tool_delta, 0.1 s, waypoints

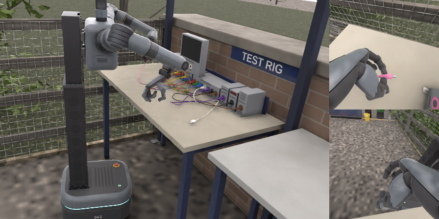R -8 577 1364, 15 88 -45, -99 15 -4, 18, tips 17 23 108, 26 71 109, 6 44 75, -13 40 67. L -73 640 2323, 43 86 28, 90 -36 -26, 0, tips 16 -34 108, 25 -54 109, 6 -45 63, -14 -42 57. Base. Camera 1568, 3 41 91, 100 -7 0

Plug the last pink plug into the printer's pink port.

R501499500500500500501t500500500i500500500m500500500r500500500 L520528540483486527501t503488494i499511493m500500500r500500500 B500500500
